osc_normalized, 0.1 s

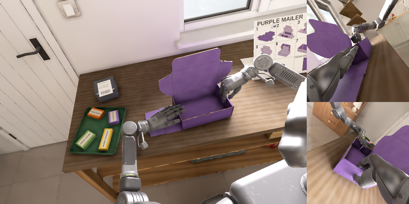R 512 -162 55, 3 23 -97, 13 96 23, 0, tips 18 36 123, 24 54 126, 6 45 63, -10 43 56, -22 42 51. L 515 117 -10, -3 -63 -78, -15 77 -62, 30, tips 56 -104 74, 26 -145 95, 4 -153 102, -17 -145 97, -40 -122 85. Base. Camera 37 274 770, 65 -12 -75, -33 -93 -14

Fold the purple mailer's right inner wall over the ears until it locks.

[-0.001, 0.001, -0.036, 0.013, -0.002, -0.001, 1.00, 0.000, 0.000, 0.000, 0.000, 0.000, 0.000, 0.000, 0.000, 0.000, 0.000, 0.000, 0.000, 0.000, 0.000, 0.000, 0.000, 0.000, 0.000, 0.000, 0.000, 0.000, 0.69, 0.000, 0.000, 0.000, 0.001, 0.008, 0.006, 0.000, 0.000, 0.000, 0.000, 0.000, 0.000, 0.000, 0.000, 0.000, 0.000, 0.000, 0.000]
